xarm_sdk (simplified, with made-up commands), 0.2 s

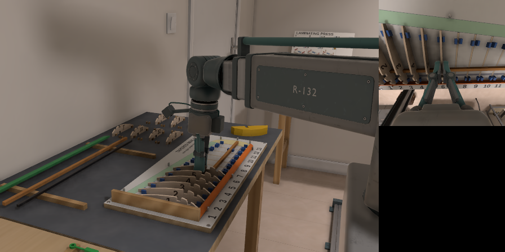R 469 -299 40, 3 1 -100, 1 -100 -1, 3. Camera 171 502 397, 36 -89 -29, -92 -39 2
arm.set_servo_cartesian([468.5, -299.4, 39.8, -179.5, -1.5, 0.3])
arm.set_gripper_position(29)

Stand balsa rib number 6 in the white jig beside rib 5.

arm.set_servo_cartesian([468.5, -299.3, 35.2, -179.5, -1.5, 0.3])
arm.set_gripper_position(161)
